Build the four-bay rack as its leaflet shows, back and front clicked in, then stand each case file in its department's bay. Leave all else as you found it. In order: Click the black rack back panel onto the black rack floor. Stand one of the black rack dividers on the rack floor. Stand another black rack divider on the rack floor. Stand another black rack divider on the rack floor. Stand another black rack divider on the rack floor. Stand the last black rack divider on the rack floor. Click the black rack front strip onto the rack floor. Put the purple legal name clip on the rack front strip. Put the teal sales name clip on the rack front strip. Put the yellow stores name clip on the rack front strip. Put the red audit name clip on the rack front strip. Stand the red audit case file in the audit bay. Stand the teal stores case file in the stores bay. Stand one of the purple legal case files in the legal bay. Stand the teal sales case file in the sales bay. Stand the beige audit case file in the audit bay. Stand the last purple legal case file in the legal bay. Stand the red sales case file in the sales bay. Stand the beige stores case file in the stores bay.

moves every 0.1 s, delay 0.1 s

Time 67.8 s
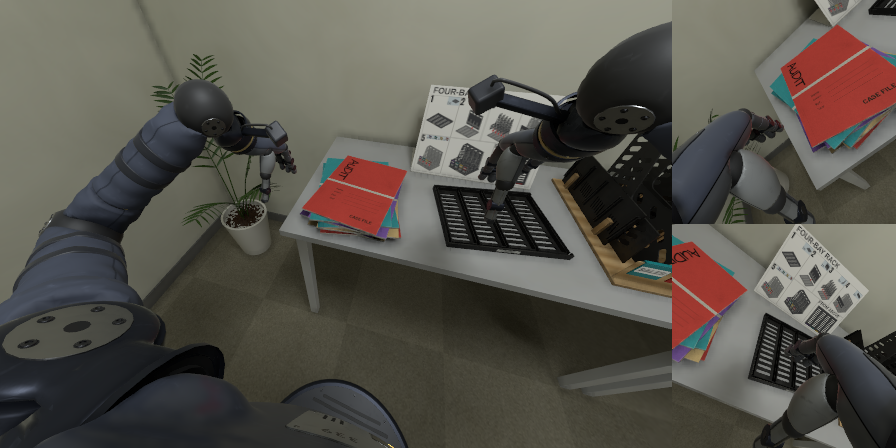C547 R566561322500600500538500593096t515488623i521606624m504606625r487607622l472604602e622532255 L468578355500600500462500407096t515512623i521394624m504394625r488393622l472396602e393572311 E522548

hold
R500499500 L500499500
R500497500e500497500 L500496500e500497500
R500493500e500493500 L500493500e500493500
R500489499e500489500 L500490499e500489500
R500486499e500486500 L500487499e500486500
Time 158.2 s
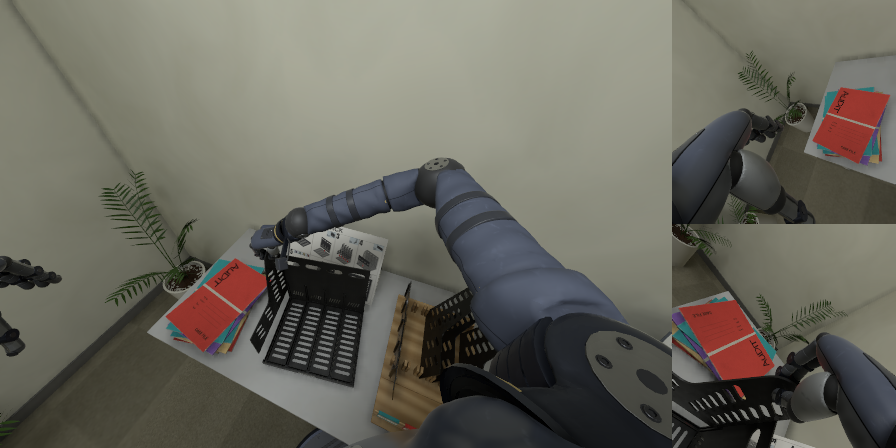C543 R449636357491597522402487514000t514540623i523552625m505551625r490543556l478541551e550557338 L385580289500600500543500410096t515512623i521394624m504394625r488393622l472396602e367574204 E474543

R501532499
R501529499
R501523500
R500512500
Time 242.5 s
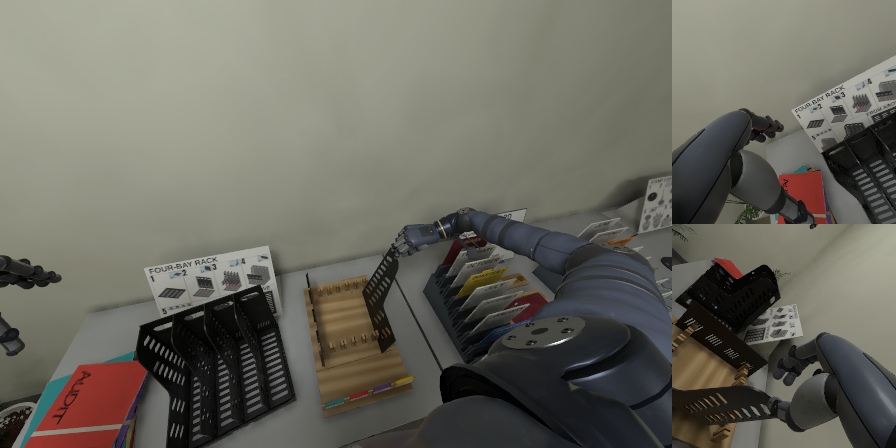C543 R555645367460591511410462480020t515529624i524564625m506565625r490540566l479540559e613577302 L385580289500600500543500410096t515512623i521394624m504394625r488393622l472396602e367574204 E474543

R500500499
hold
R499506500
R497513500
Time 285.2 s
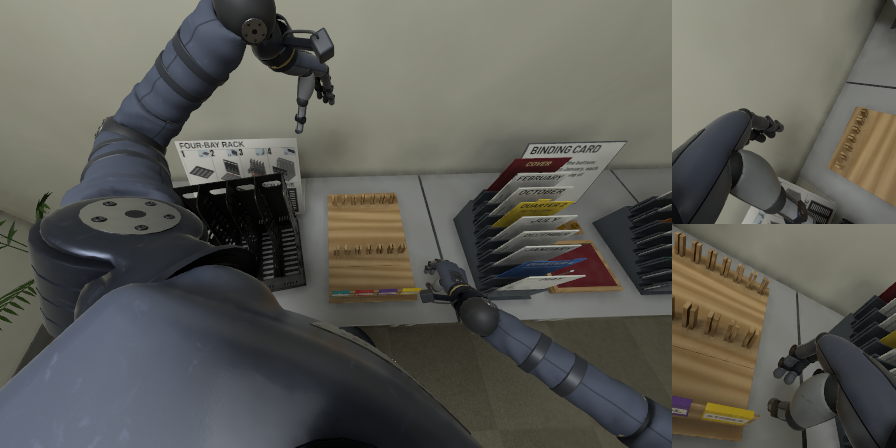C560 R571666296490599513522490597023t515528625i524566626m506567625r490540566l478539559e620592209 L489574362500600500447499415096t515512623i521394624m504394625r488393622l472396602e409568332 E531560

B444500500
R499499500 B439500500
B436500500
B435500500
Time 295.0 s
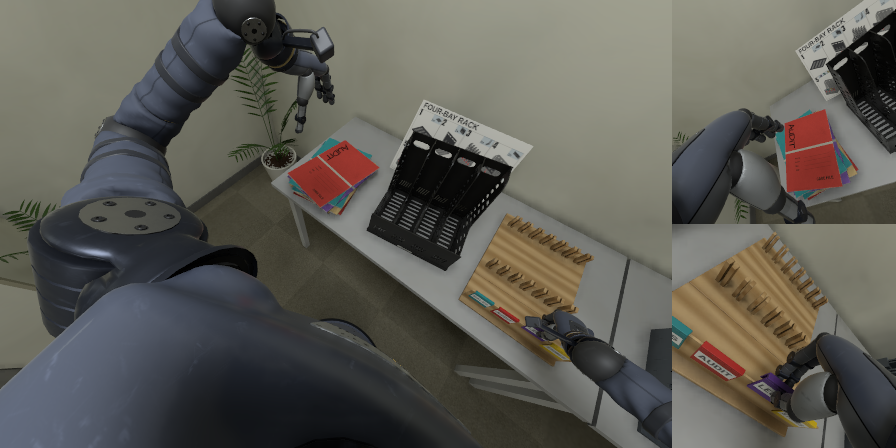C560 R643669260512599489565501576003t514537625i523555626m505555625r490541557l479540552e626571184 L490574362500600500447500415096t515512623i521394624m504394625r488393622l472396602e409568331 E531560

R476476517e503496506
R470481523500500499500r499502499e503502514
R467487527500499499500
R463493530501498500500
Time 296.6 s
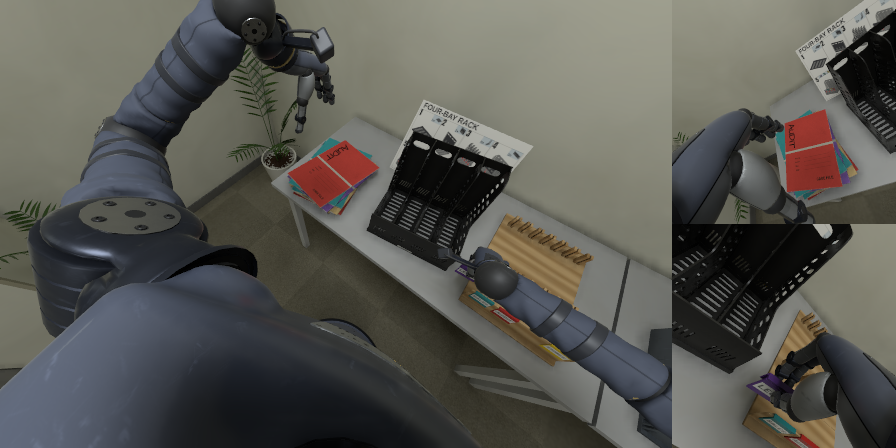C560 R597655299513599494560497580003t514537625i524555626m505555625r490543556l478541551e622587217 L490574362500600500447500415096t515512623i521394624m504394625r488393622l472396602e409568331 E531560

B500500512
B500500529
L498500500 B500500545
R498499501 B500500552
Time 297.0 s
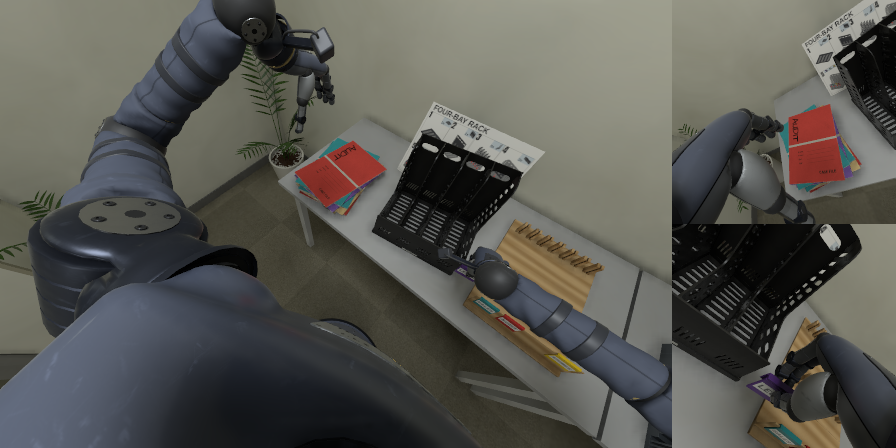C560 R597655299513599494560497580003t514537625i524555626m505555625r490543556l478541551e621587215 L489574362500600500448500415096t515512623i521394624m504394625r488393622l472396602e410568333 E531560

Ri498491497 B500500548
B500500535
B500500517
R503501498 L504499498
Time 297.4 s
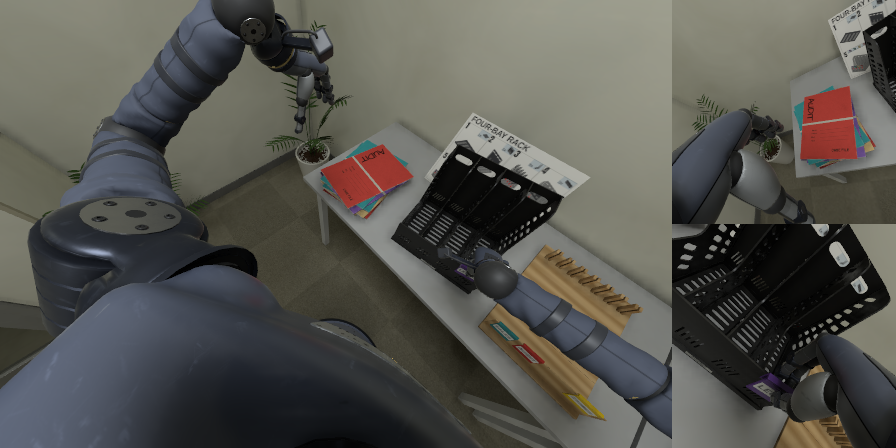C560 R598655299513599494560497580003t514537625i524555626m505555625r490543556l478541551e623587216 L489574362500600500447500415096t515512623i521394624m504394625r487393622l472396602e410568331 E531560

R502501498
hold
hold
hold
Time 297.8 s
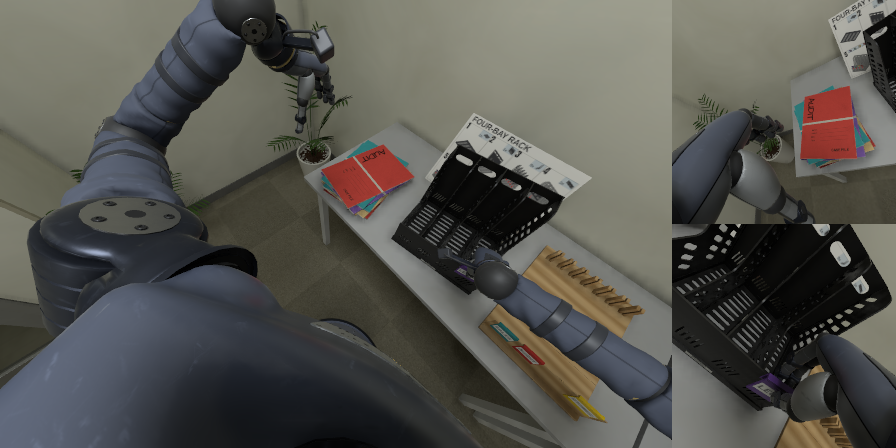C560 R597655298513599494560497580003t514537625i524555626m505555625r490543556l478541551e621587217 L490574362500600500447500415096t515512623i521394624m504394625r488393622l472396602e409568331 E531560

E494497
E471490
E438481
E407472
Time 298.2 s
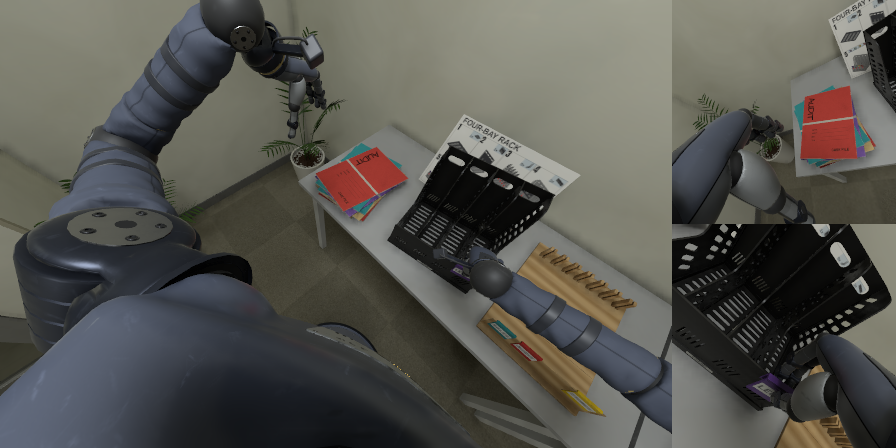C559 R593655304513599495554497584003t514537625i524555626m505555625r490543556l478541551e622588224 L481574360500600500453500412096t515512623i521394624m504394625r488393622l472396602e403569325 E528559

E390466
E392466
E413473
E447484
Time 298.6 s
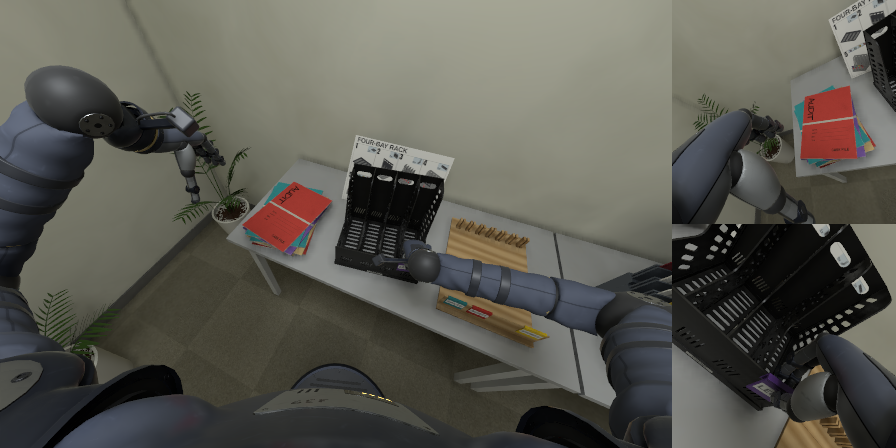C551 R552658335514599501512497599003t514537625i524555626m505555625r490543556l478541551e614590276 L427577337500600500496500400096t515512623i521394624m504394625r488393622l472396602e372571271 E502551

hold
hold
hold
hold
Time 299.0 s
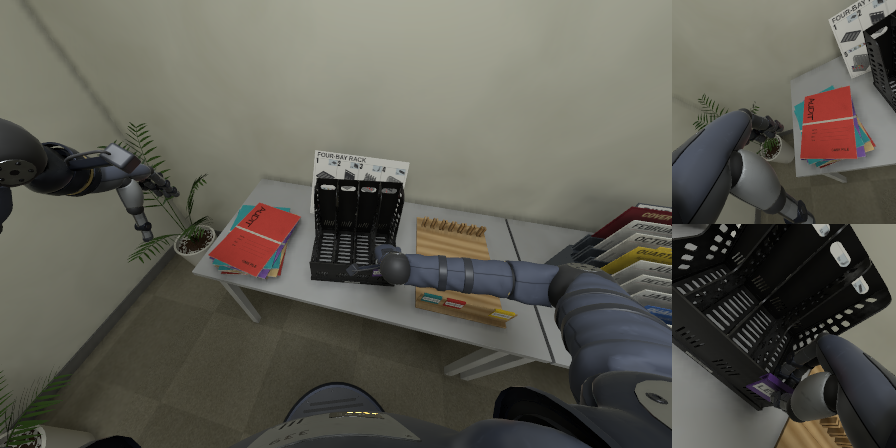C549 R538659340514599503499497600003t514537625i524555626m505555625r490543556l478541551e606591290 L414578326500600500509500400096t515512623i521394624m504394625r488393622l472396602e368572253 E494549

Rt502514495i498491496
hold
R498500500
R487498502500501500500
R475497505500502500500
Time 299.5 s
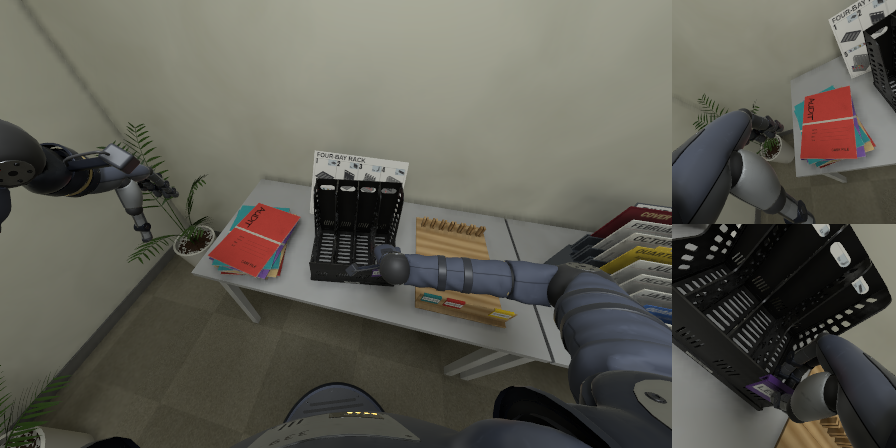C549 R537659340514599503499497600003t514536625i524554625m505555625r490543556l478541551e606591290 L414578326500600500509500400096t515512623i521394624m504394625r488393622l472396602e368572253 E494549

R464496508501503499500
R456496509501504499500e458512520
R452495509500504499500e453510521
R453495509501504499500e452509518
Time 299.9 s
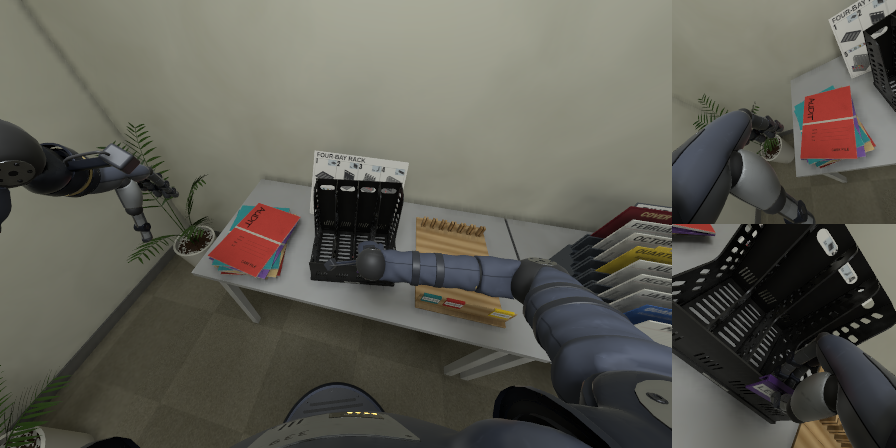C549 R523658343515599503504497600003t514536625i524554625m505555625r490543556l478541551e592596297 L414578326500600500509500400096t515512623i521394624m504394625r488393622l472396602e368572253 E494549

R453495509501504500500e451507514
R453495509501504500500e450504512
R455495509501504500500
R459497508500503500500
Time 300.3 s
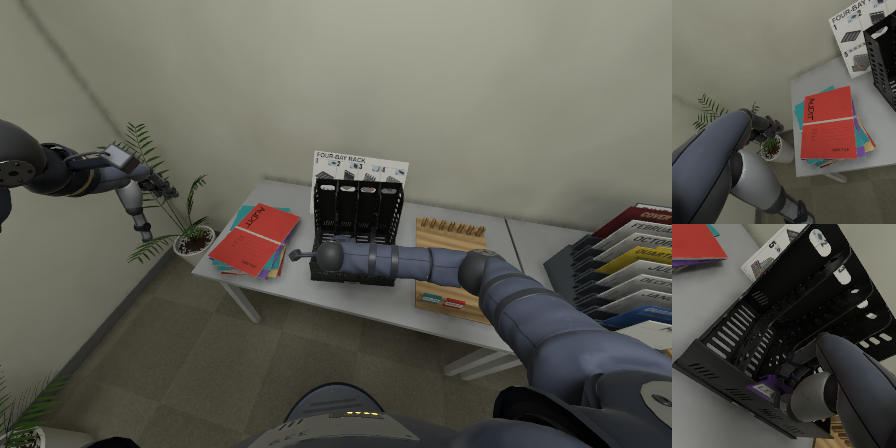C549 R502655348516599502510496599003t514536625i524554625m505555625r490543556l478541551e571599304 L414578326500600500509500400096t515512623i521394624m504394625r488393622l472396602e368572253 E494549

R468502505500502500500
R479506503
R490505501
R498501500501500500500
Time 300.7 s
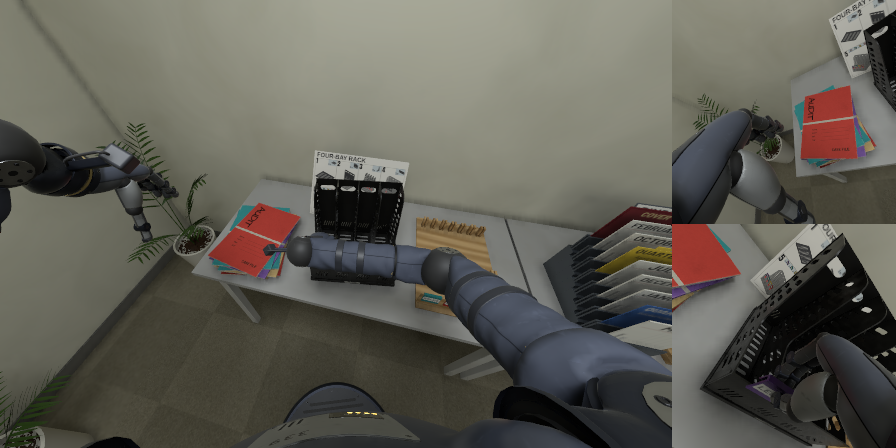C549 R488656350516599502513496599003t514536625i524554625m505555625r490543556l478541551e555600305 L414578326500600500509500400096t515512623i521394624m504394625r488393622l472396602e368572253 E494549

hold
hold
R500504501500502500500
R500508502500503499500
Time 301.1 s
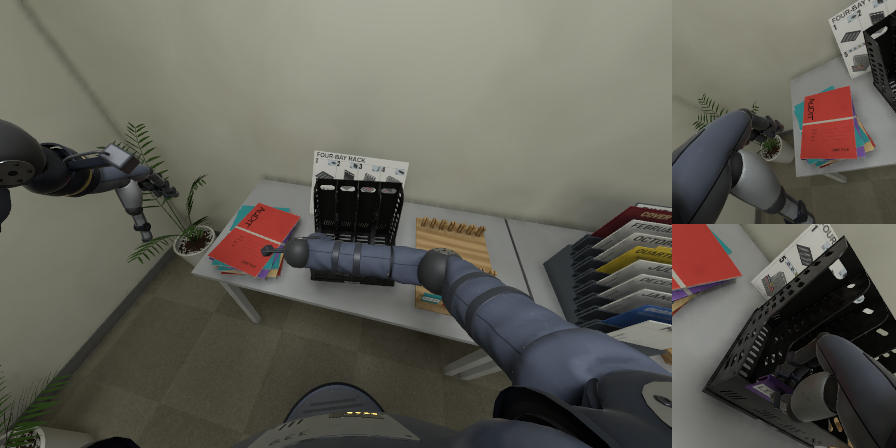C549 R487656350516599502513495599003t514536625i524554625m505555625r490543556l478541551e554600305 L414578326500600500509500400096t515512623i521394624m504394625r488393622l472396602e368572253 E494549

R500512501500502499500
R500514500
R500513502
R500509504
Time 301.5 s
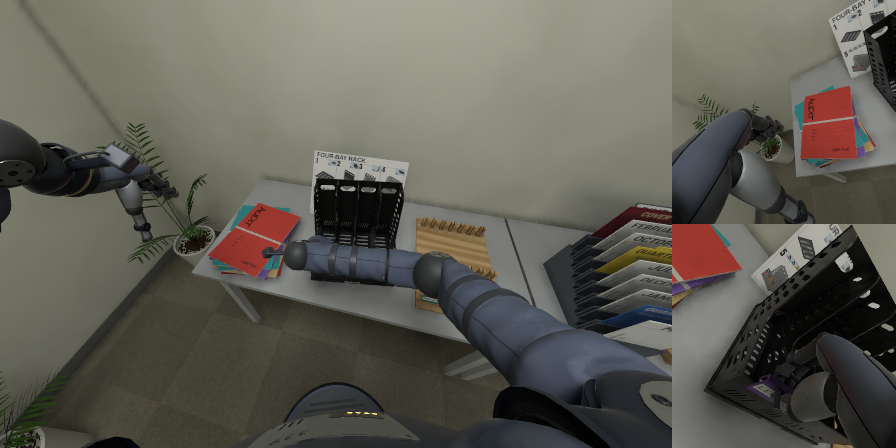C549 R487661351518598502516495599003t514536625i524554625m505555625r490543556l478541551e552602303 L414578326500600500509500400096t515512623i521394624m504394625r488393622l472396602e368572253 E494549

R501507505
R501506505e498498502
R500507503
R500508501
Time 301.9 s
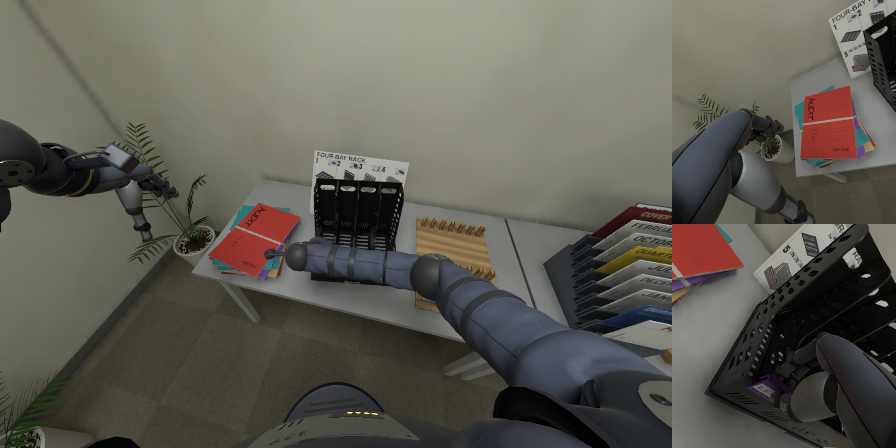C549 R487665353517598502516495599003t514536625i524554625m505555625r490543556l478541551e551602303 L414578326500600500509500400096t515512623i521394624m504394625r488393622l472396602e368572253 E494549

R500510500
R500510500
R501511499
R500511499
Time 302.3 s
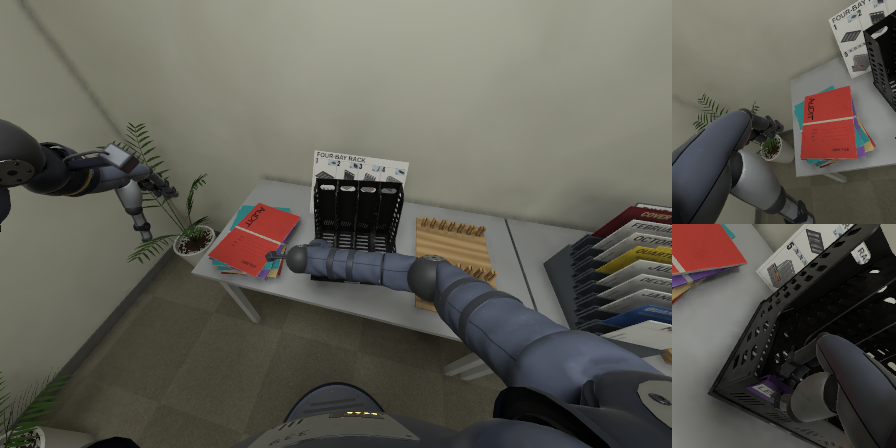C549 R487669353518598502516495599003t514536625i524554625m505555625r490543556l478541551e550603302 L414577326500600500509500400096t515512623i521394624m504394625r488393622l472396602e368572253 E494549

R500507500
hold
Rt504515495i497491496
hold
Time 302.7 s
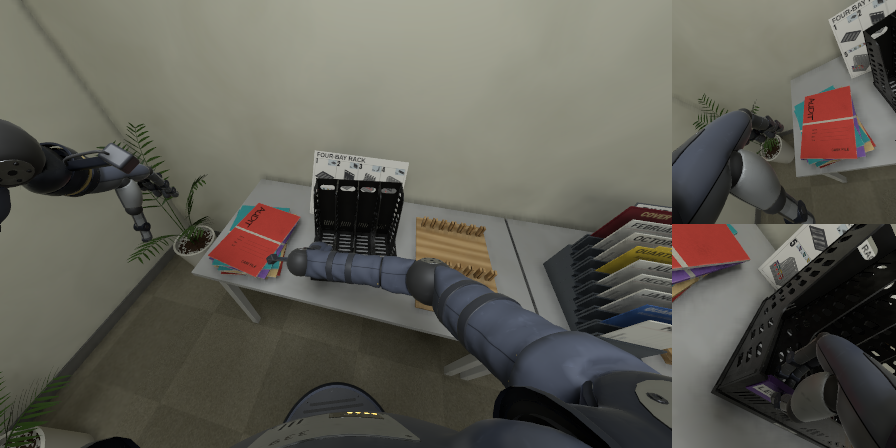C549 R487672353517598502516495599003t514536625i524553625m505555625r490543556l478541551e549604302 L414577326500600500509500400096t515512623i521394624m504394625r488393622l472396602e368572253 E494549

Rt503511497i498493498m500495498
Rt501504499i500498499m500498499
Rt500499500i501501500m500501500
Rt500498500i501502500m500502500
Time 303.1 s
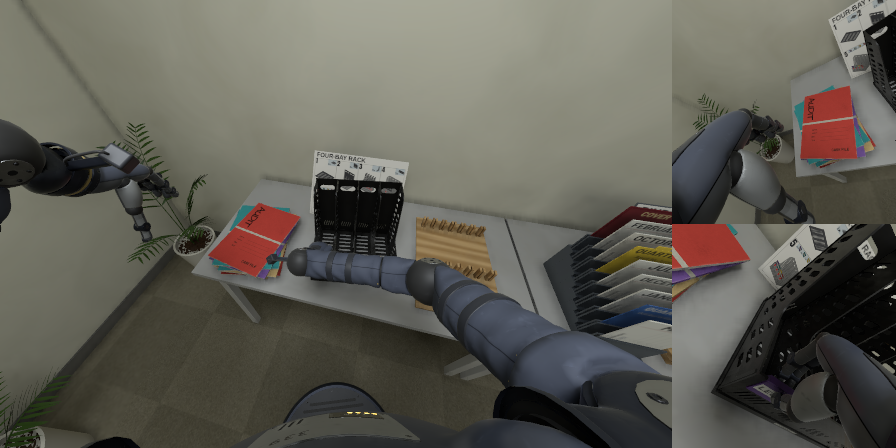C549 R487672353517598502516495599004t514536625i523554625m506555625r490543556l478541551e549604302 L414577326500600500509500400096t515512623i521394624m504394625r488393622l472396602e368572253 E494549

Rt500497500i501503500m500504500
Rt500496500i500504500m500504500
Rt501493500i500509500m500508500r500498504l500500503
Rt501495500r500499504l500499503
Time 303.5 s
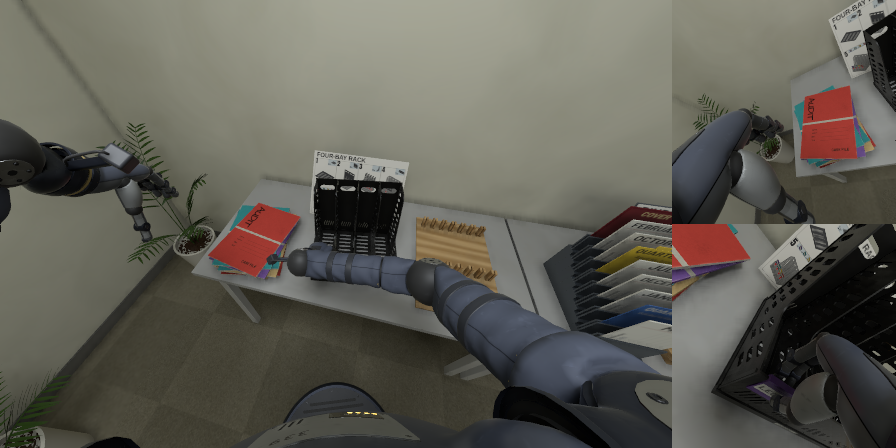C549 R487672353517598502516495599010t514532625i524557625m506559625r490543556l478541551e549604301 L414578326500600500509500400096t515512623i521394624m504394625r488393622l472396602e368572253 E494549

Ri500506500r500498507l501498506
Rt501500499m501502500
Rr500500504l500500503
Rr500500502l500500502
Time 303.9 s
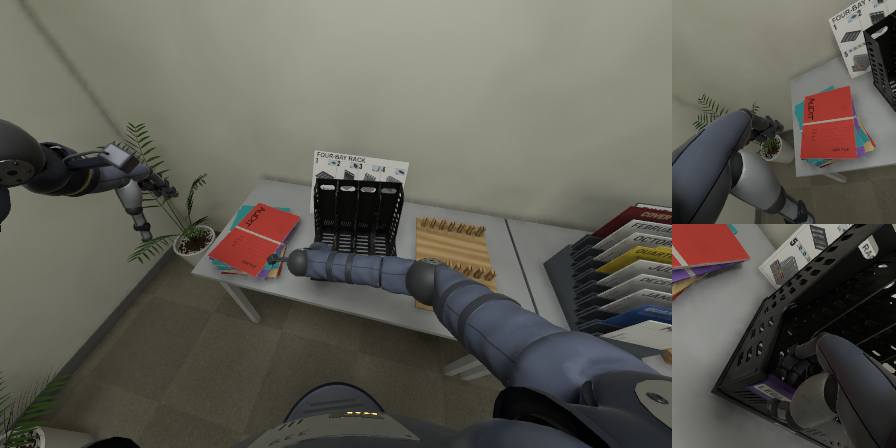C549 R487672353517598502516495599022t515528625i524565625m506565625r490541562l478539557e549604301 L414577326500600500509500400096t515512623i521394624m504394625r488393622l472396602e368572253 E494549

Rr500500502
hold
Rr500500502l501500501
hold
R500498500
R500487500
R500474500
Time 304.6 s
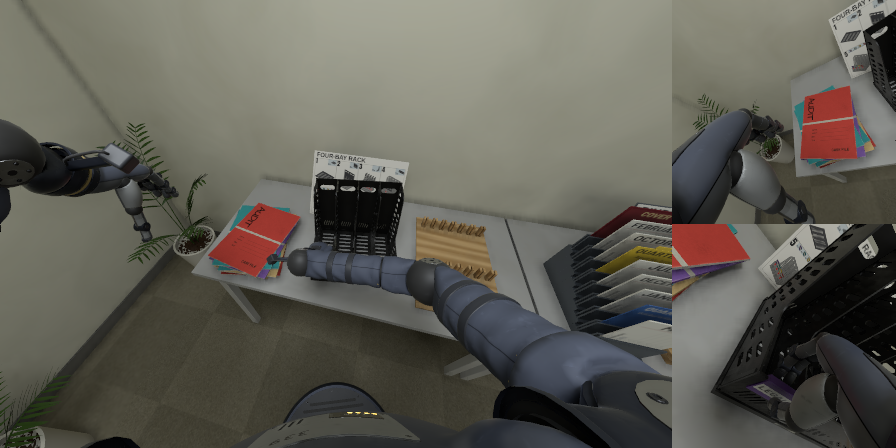C549 R487672353517598502516495599022t515528624i524565625m507566625r490541566l479540559e549604301 L414577326500600500509500400096t515512623i521394624m504394625r488393622l472396602e368572253 E494549

R500468500e507488509
R501470499t500499500i500501500e507488509
R507481498
R515493495499500501500
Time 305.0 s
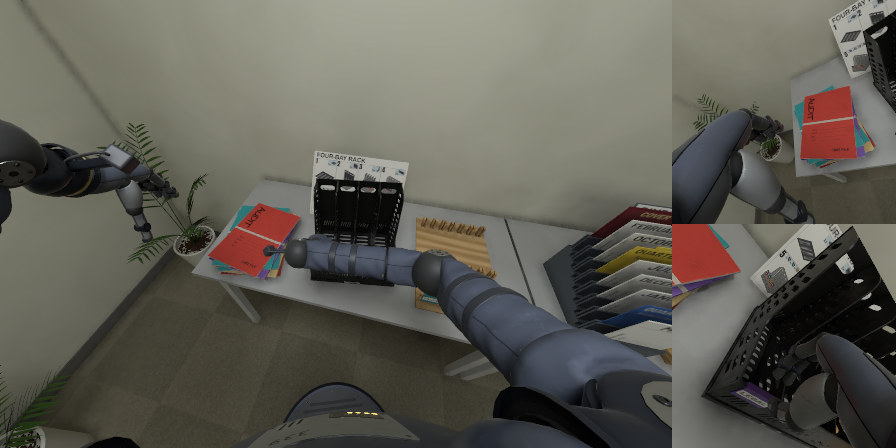C549 R487660353517598502516495599022t515528624i524565625m507566625r490541566l479540559e552600305 L414578326500600500509500400096t515512623i521394624m504394625r488393622l472396602e368572253 E494549

R529500492500500504500
R542504489500501506500
R555506486500501507500e561502487
R562507484500501507500e568497481
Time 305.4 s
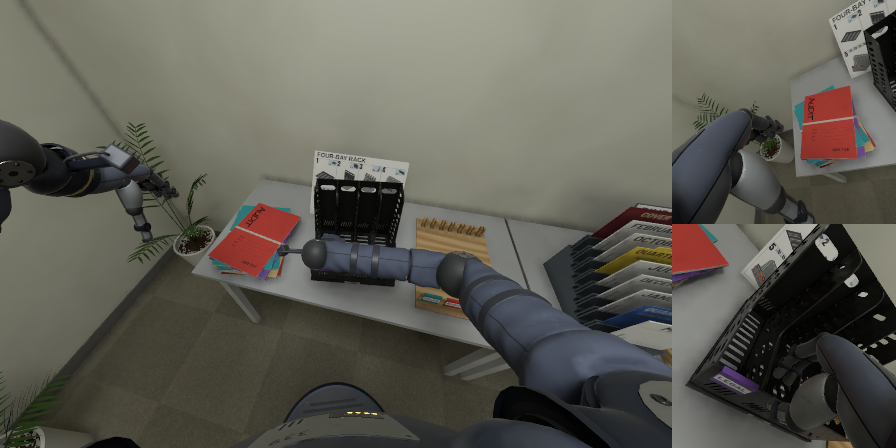C549 R499659350512599502517496598023t515527624i524566625m507566625r490541566l479540559e567602303 L414578326500600500509500400096t515512623i521394624m504394625r488393622l472396602e368572253 E494549

R564508483500502508500e569494474
R563508483500502508500e567489469
R561507483500501508500e562483467
R559507484501501507500e556479465
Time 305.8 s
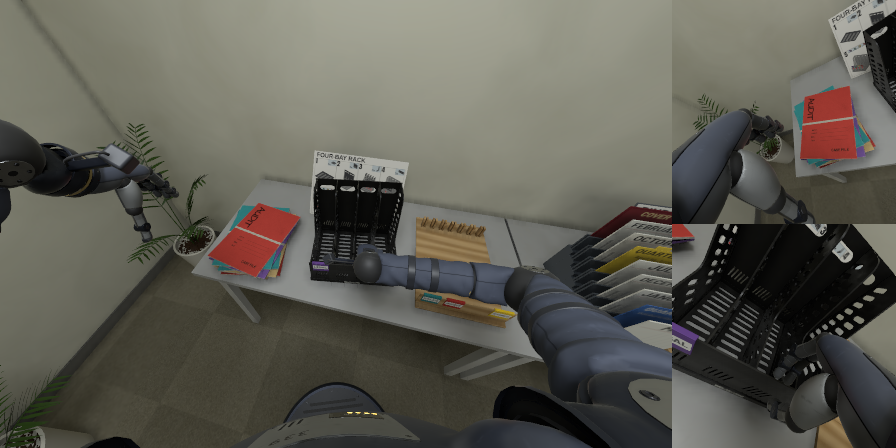C549 R526662342501600503520497598023t515527624i524566625m507566625r490541566l479540559e597599292 L414578326500600500509500400096t515512623i521394624m504394625r488393622l472396602e367572253 E494549

R560507484501502507500e551475463
R562507484500502508500
R564507483500502508500
R564508483501501508500
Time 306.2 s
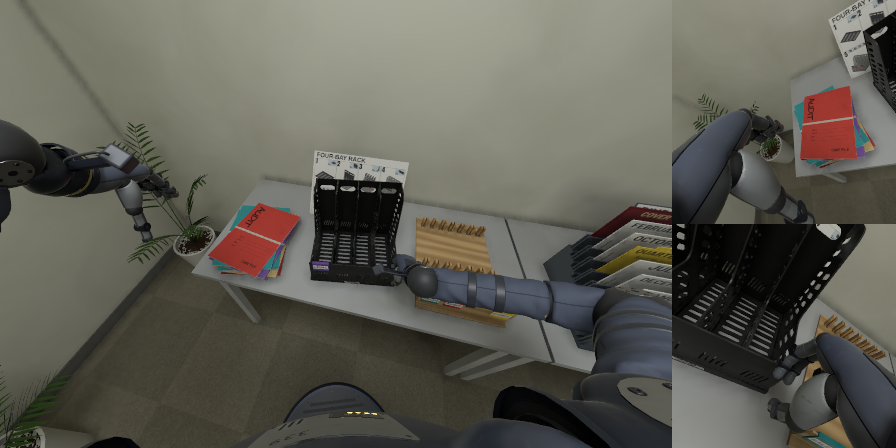C549 R552665335489599504522499598023t515527624i524566625m507566625r490541566l479540559e620588275 L414578326500600500509500400096t515512623i521394624m504394625r488393622l472396602e368572253 E494549

R560508484501501508500
R553508486501501507500
R536514490500501504500
R519519495500501502500
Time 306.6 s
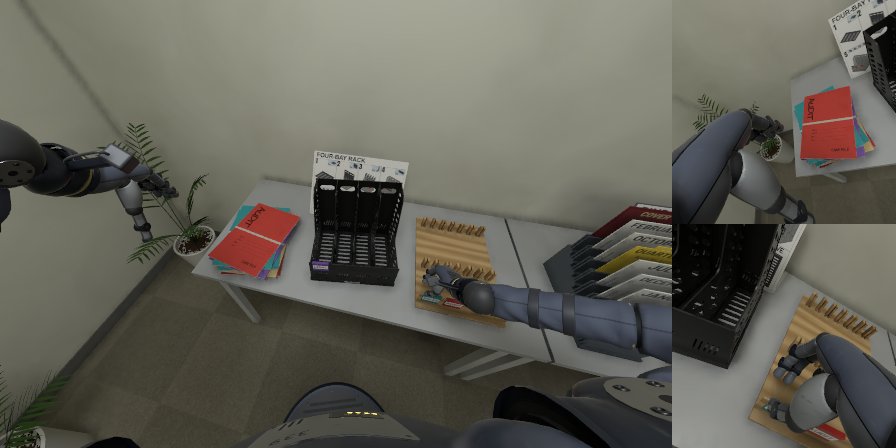C549 R577668328478597506524500597023t515527624i524566625m507566625r490541566l479540559e632574260 L414578326500600500509500400096t515512623i521394624m504394625r488393622l472396602e367572253 E494549

R506513498
R501504500
hold
hold
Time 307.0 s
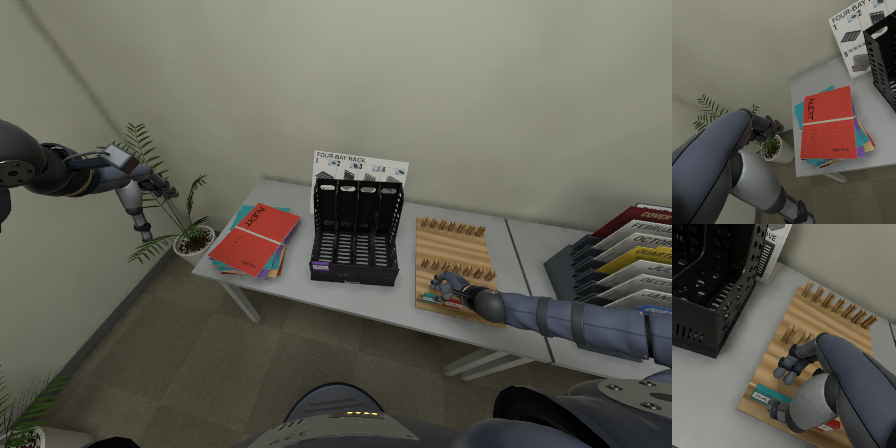C549 R582673326476597506524500597023t515527624i524566625m507566625r490541566l479540559e632574258 L414578326500600500509500400096t515512623i521394624m504394625r488393622l472396602e368572253 E494549

R501506500
R501512500
R501515500
R500514501e496508505
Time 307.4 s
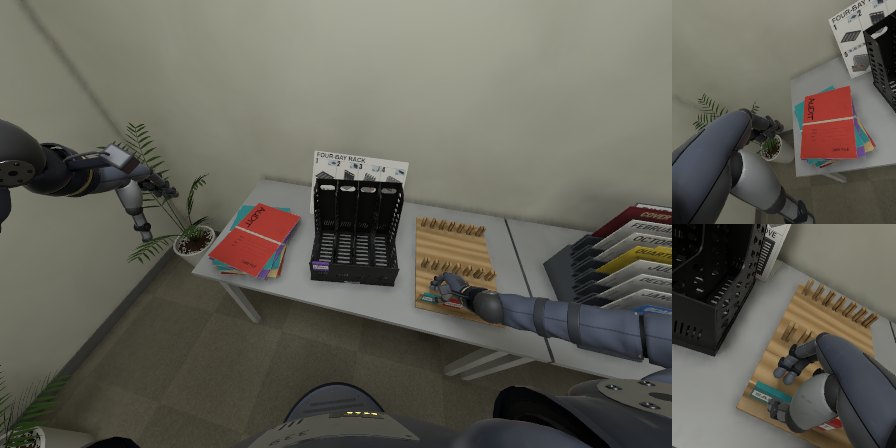C549 R583676326476597506525500597023t515527624i524566625m507566625r490541566l479540559e632576259 L414578326500600500509500400096t515512623i521394624m504394625r488393622l472396602e368572253 E494549

R500514501
R500512501
R500508499
hold
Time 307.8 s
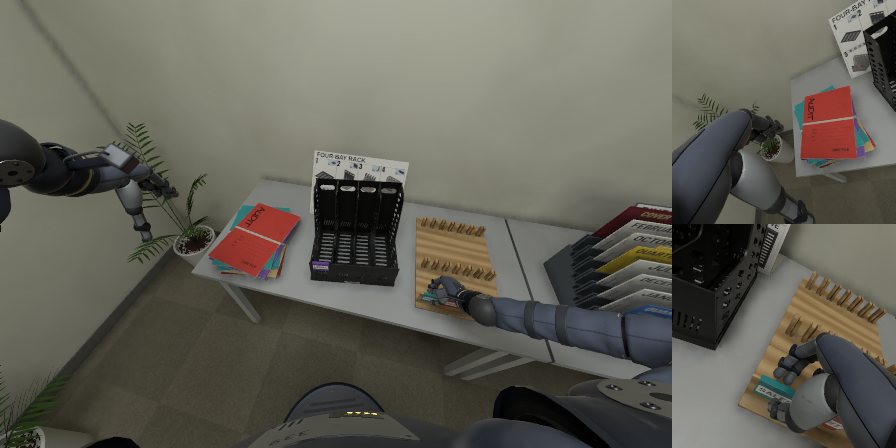C549 R583682327476597506524500597023t515527624i524566625m507566625r490541566l479540559e630580260 L414578326500600500509500400096t515512623i521394624m504394625r488393622l472396602e368572253 E494549

hold
Rt500503500i500496500m500495500
Rt500504500
Ri500495500m500494500
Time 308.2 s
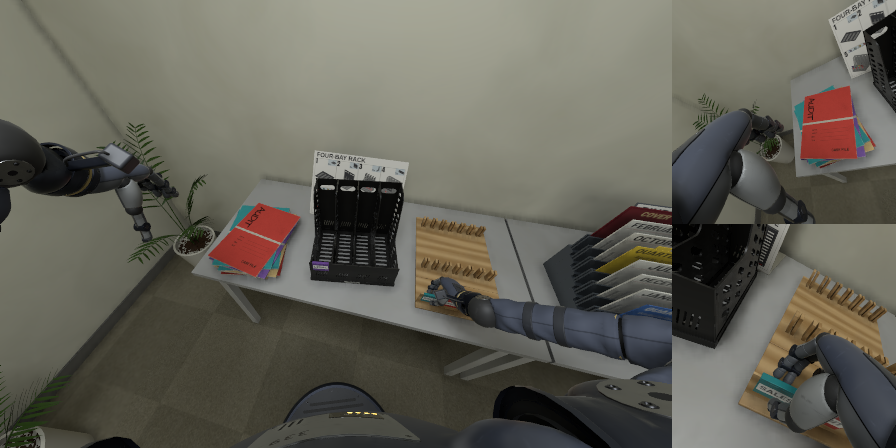C549 R583683327476597506525500597020t515528624i524564625m507564626r490541566l479540559e630580260 L414578326500600500509500400096t515512623i521394624m504394625r488393622l472396602e368572253 E494549

Rt500503500i500495500m500494500
Rt500503500i500495500m500494500
Ri500495500m500494500
Rt500503500i500495500
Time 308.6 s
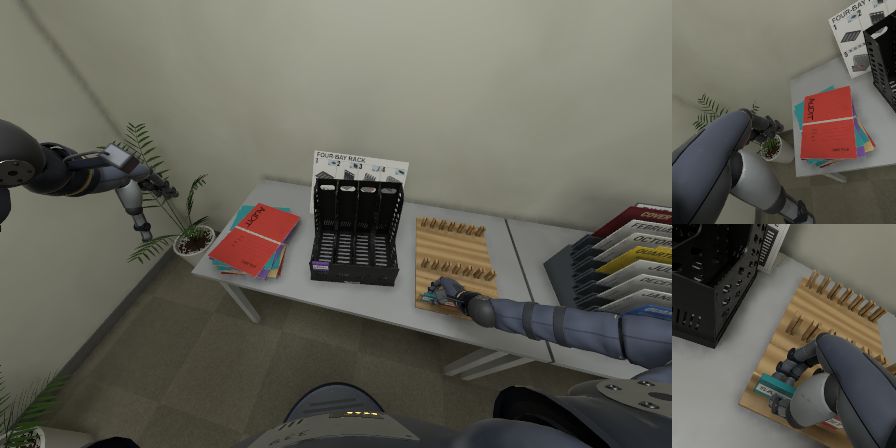C549 R583683327476597506525500597010t515532624i524558625m507557626r490541566l479540559e630580260 L414578326500600500509500400096t515512623i521394624m504394625r488393622l472396602e368572253 E494549

R500500500t500503500i500495500m500499499
Rt500504500
Rt500499500i499498499m500497499
Rt500505498i499496498m499494498r500500499
Rt501510496i498494497m499492497r500500497l500500497
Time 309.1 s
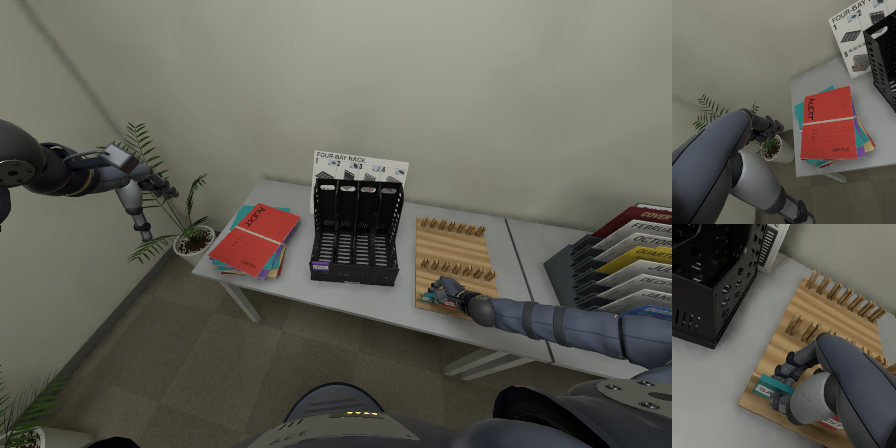C549 R583682327476597506525500597006t515535624i524555626m507556626r490541566l479540559e630580260 L414578326500600500509500400096t515512623i521394624m504394625r488393622l472396602e368572253 E494549

Rt501514495i498492497m499491496
Rt501513496r500500497l501500497
Rt501512496r500500497l501501498
Rl501501498
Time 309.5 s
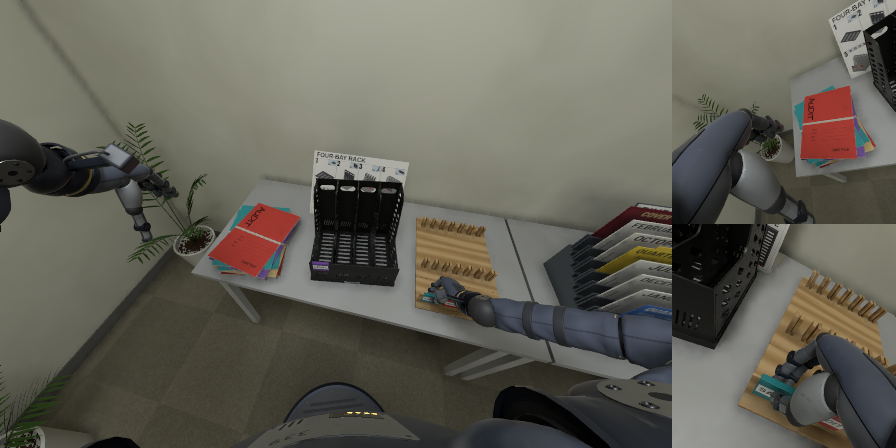C549 R583683327476597506525500597003t515536623i524555625m507554626r490541563l479540557e630580260 L414578326500600500509500400096t515512623i521394624m504394625r488393622l472396602e368572253 E494549

Rr500500497l500500498
Rl500500498
Rr500501497l500500498
R500498499
R500489499r500501497l500501498
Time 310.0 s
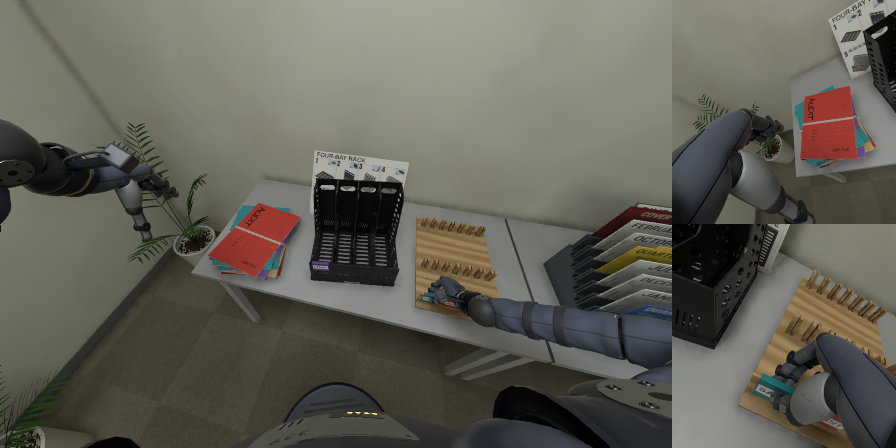C549 R583683327476597506525500597003t515536623i524555625m507554626r490541559l479540553e630580260 L414578326500600500509500400096t515512623i521394624m504394625r488393622l472396602e368572253 E494549

R500479499
R500474499500499500500
R497473500r500501499l500501499
R487475505
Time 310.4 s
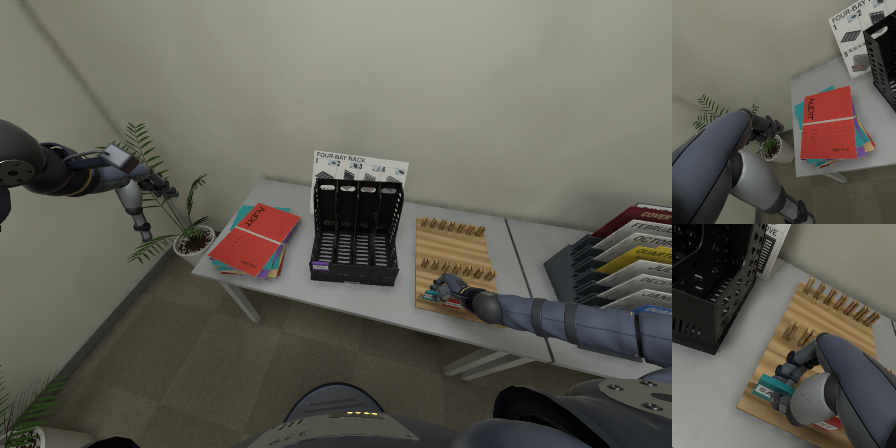C549 R583675327476597506524500597003t515536624i524554625m507554626r490542557l478541551e632575259 L414578326500600500509500400096t515512623i521394624m504394625r488393622l472396602e368572253 E494549

R477479508
R469483511
R465486512
R462490511499499500500e489514519
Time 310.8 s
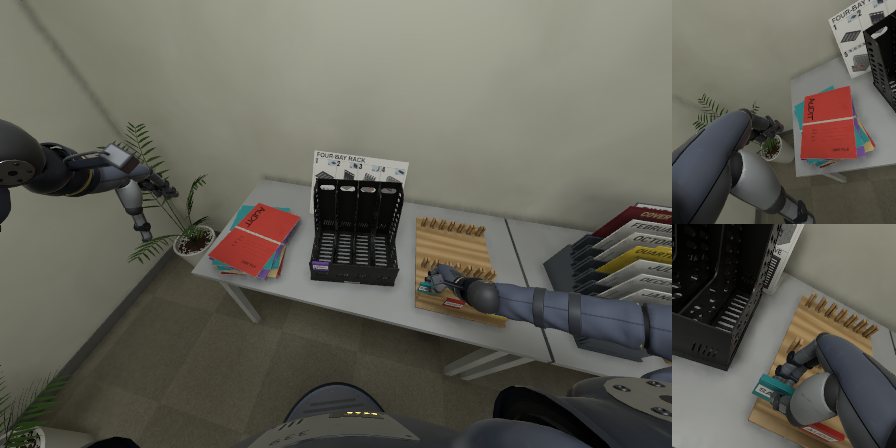C549 R574666330476597506524500597003t515536624i524554625m507554626r490542556l478542551e632574261 L414578326500600500509500400096t515512623i521394624m504394625r488393622l472396602e368572253 E494549

R461493511499498500500e486516522
R460495511499498500500e483518523
R460496511498498501500
R460495511499498501500
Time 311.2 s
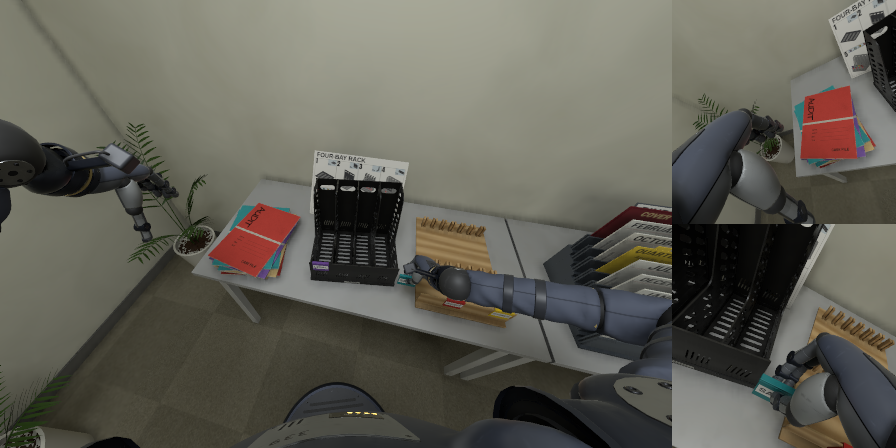C549 R557662335476597504522502598003t515536624i524554625m507554626r490542556l478542551e626581270 L414578326500600500509500400096t515512623i521394624m504394625r488393622l472396602e368572253 E494549

R460493511500497500500
R457492511501497500500
R453491512501496500500e472516526
R451491512501495500500e469513527
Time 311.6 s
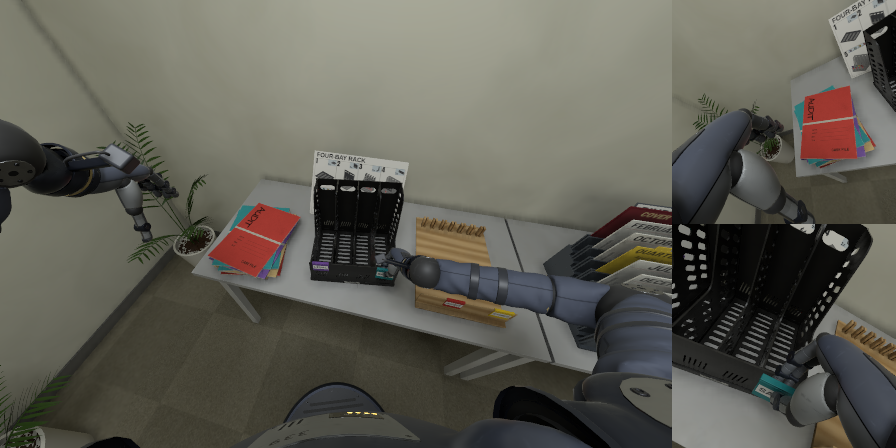C549 R539660340475597502518502598003t515536624i524554625m507554626r490542556l478542551e616589280 L414578326500600500509500400096t515512623i521394624m504394625r488393622l472396602e368572253 E494549

R452491512502496500500e467512525
R454491511502496500500
R457493510501496500500
R466499509
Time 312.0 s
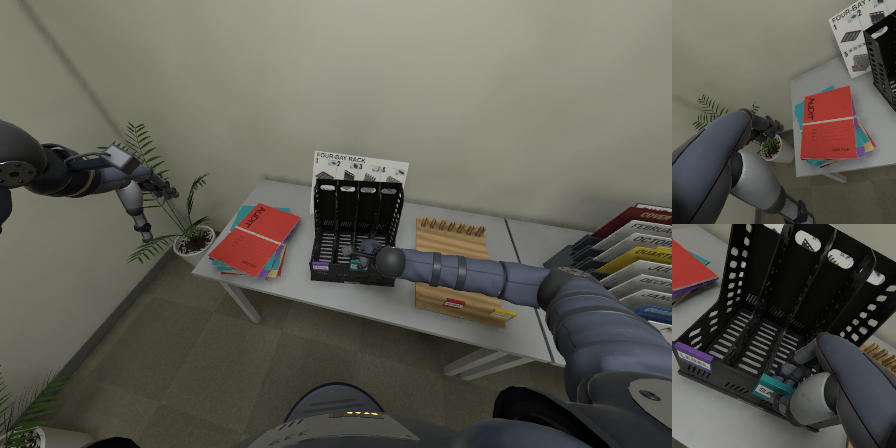C549 R518656345475597502511500599003t515536624i524554625m507554626r490542556l478542551e602595291 L414578326500600500509500400096t515512623i521394624m504394625r488393622l472396602e368572253 E494549

R477505507501499500500
R488504504
hold
hold
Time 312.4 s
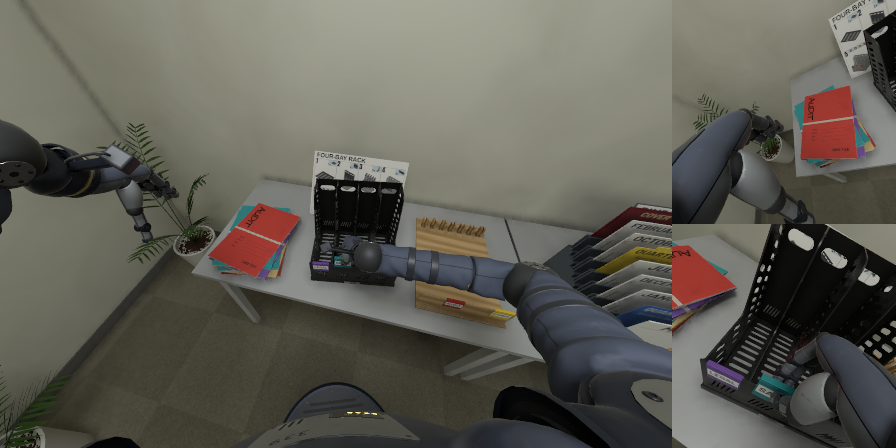C549 R507657348476597503509500600003t515536624i524554625m507554626r490542556l478542551e593598295 L414578326500600500509500400096t515512623i521394624m504394625r488393622l472396602e368572253 E494549

R501500499
hold
hold
R500505502
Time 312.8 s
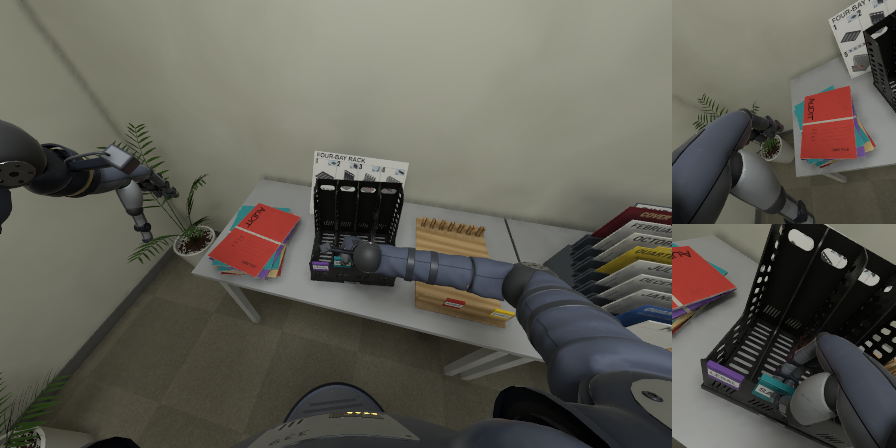C549 R507657348475597503509499600003t515536624i524554625m507554626r490542556l478542551e592599295 L414578326500600500509500400096t515512623i521394624m504394625r488393622l472396602e368572253 E494549

R501510504500501500500
R501513503e496502502
R500513502e496502501
R500512502
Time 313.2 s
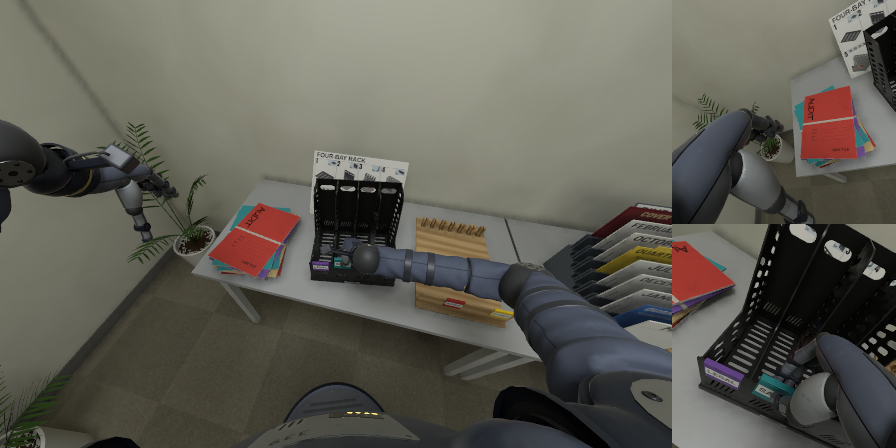C549 R507661349475597503509499600003t515536624i524554625m507554626r490542556l478542551e591599295 L414578326500600500509500400096t515512623i521394624m504394625r488393622l472396602e368572253 E494549

R500511502
R500508504
R501506505
R501507504
